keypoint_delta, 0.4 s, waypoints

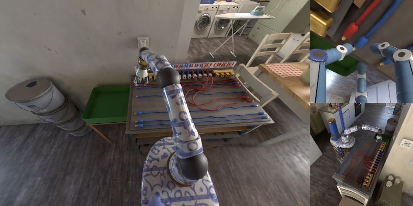R -120 575 631, -23 97 -1, 21 4 -98, 35, tips 0 -26 146, 22 13 146, -22 13 146. Base. Head -4 53. Camera 652, 0 80 60, 100 0 0

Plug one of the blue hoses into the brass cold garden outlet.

R493535497499501499500501499t500500500i500500500m500500500 B500500500
